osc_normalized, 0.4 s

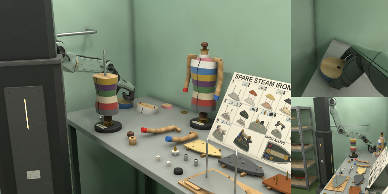R 492 -391 24, 26 9 -96, 31 -95 0, 57, tips 20 4 149, 20 108 150, 8 53 85, -13 48 76. Base. Camera -1460 -232 598, 95 -14 -27, -15 -99 -2

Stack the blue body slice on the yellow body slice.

[-0.001, 0.005, 0.020, 0.000, 0.000, 0.000, 0.27, 0.000, 0.000, 0.000, 0.000, 0.000, 0.000, 0.000, 0.001, -0.035, 0.000, 0.007, -0.028, 0.000, 0.000, 0.000]
